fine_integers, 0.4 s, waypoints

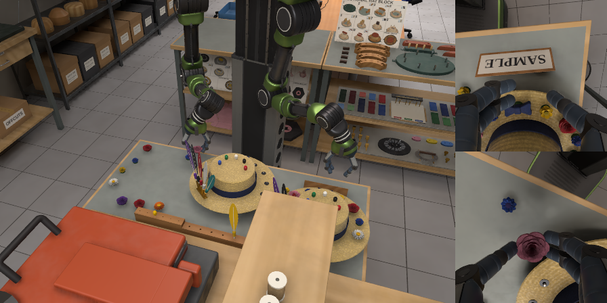R 302 -82 91, 0 -1 -100, -64 77 -1, 32, tips 0 -25 145, 12 24 147, -12 24 146. L 190 488 130, 0 0 -100, -3 100 0, 40, tips 0 29 146, 12 -28 146, -12 -28 146. Base. Camera 1324 677 1086, -67 -40 -62, -51 86 -1
30246,-8220,9066,10650,-29553,173,3179,0,-2461,14470,1151,2421,14657,-1152,2433,14616,19050,48798,13018,-485,31393,25,3957,0,2893,14564,1151,-2765,14635,-1152,-2785,14643,0,0,0

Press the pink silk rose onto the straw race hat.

31107,523,10477,15561,-27264,13,1681,0,-987,13986,1152,1030,14260,-1152,1267,14248,19046,48853,12986,-486,31391,7,3948,0,2873,14581,1151,-2802,14642,-1152,-2822,14650,8,2,1
